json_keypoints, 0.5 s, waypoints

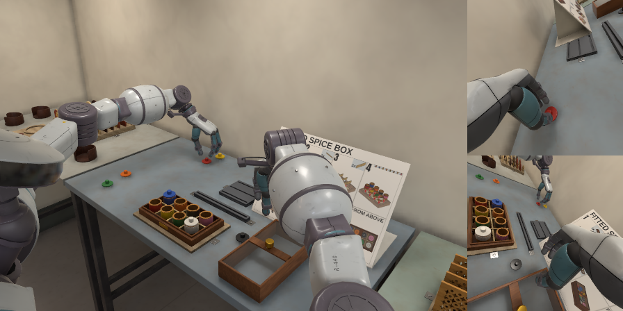R 773 110 945, 0 0 -100, 45 89 1, 52, tips 21 22 154, 34 94 155, 9 94 155. L 871 667 853, 0 0 -100, -74 68 0, 24, tips 22 -36 153, 29 -80 155, 6 -81 155. Base. Camera 238 -608 1511, 47 77 -43, 86 -51 1
{"right": {"points": [772.2, 109.8, 1064.6, 756.5, 78.2, 944.4, 788.9, 142.5, 944.8], "thumb": [21.4, 21.9, 153.6], "index": [33.7, 94.4, 154.7], "middle": [9.2, 94.2, 154.7]}, "left": {"points": [870.5, 667.2, 973.2, 854.3, 682.3, 853.2, 887.0, 652.4, 853.2], "thumb": [21.6, -35.7, 153.3], "index": [29.4, -80.1, 154.9], "middle": [6.3, -80.7, 154.6]}, "base": [0.0, 0.0, 0.000]}

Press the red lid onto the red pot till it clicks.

{"right": {"points": [772.3, 109.6, 1064.2, 756.4, 77.8, 944.0, 789.0, 142.5, 944.5], "thumb": [21.5, 22.0, 153.6], "index": [33.7, 94.2, 154.7], "middle": [9.2, 93.9, 154.7]}, "left": {"points": [870.6, 666.7, 949.4, 859.8, 677.0, 829.4, 881.7, 656.9, 829.4], "thumb": [21.7, -43.0, 153.3], "index": [29.4, -69.5, 155.1], "middle": [5.3, -72.7, 154.7]}, "base": [-0.1, 0.0, 0.000]}
